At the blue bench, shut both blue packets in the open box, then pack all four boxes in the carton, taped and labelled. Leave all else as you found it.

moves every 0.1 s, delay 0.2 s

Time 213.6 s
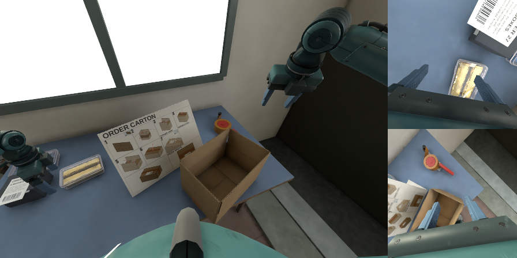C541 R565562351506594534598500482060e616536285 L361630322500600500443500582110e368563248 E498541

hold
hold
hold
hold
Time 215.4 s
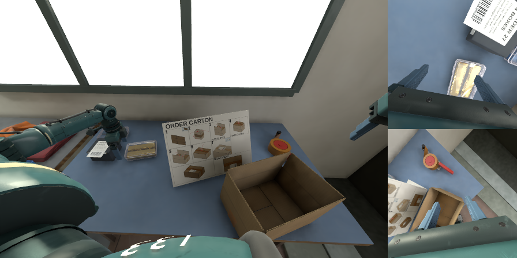C539 R609563312519594528582500443060e628536232 L412631370500600500482500598110e387563300 E522539

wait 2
L504500511
L508500522
L512501530
L513501533
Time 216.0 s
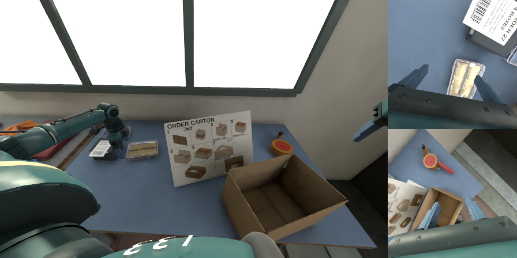C538 R610563312519594528582500443060e628536231 L414631373500600500483500598110e389565303 E523539

L511500527
L508500518
L504500509
hold
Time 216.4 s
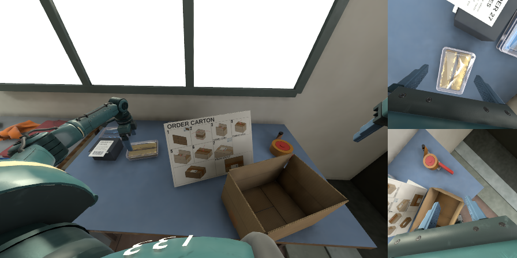C539 R610563312519594528582500443060e628536231 L418631384501600499483501598110e402570312 E523539

hold
hold
L503514500507500502500
L506527499513499503500
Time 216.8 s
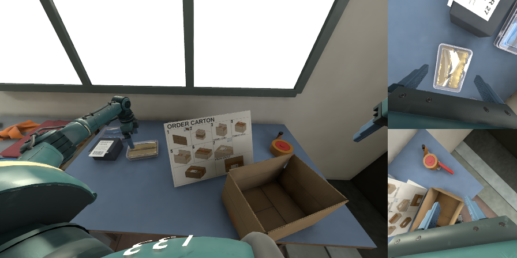C539 R610563312519594528582500443060e628536231 L420631388500600500483500598110e404571314 E523539

L505528498511499502500
L503522499506500501500
L501520500503500500500
L500518502
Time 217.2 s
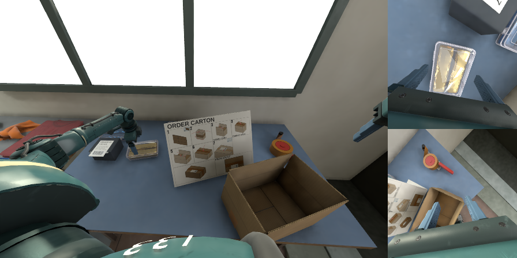C539 R610563312519594528582500443060e628536231 L422639388497599513482487597110e400574309 E523539

L499512505
L499506508499500500500
L499505506496500499500
L500506502492500499500
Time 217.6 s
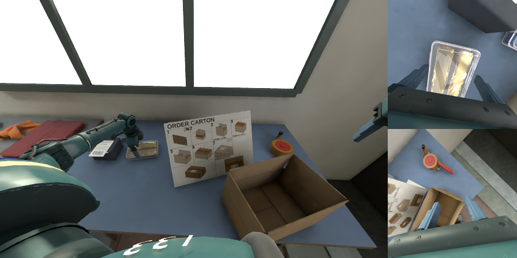C539 R610563312519594528582500443060e628536231 L421647389497599515482484597110e402577309 E523539

L500508500491500499500
L500508500491500498500
L500510499494500499500
L500511499
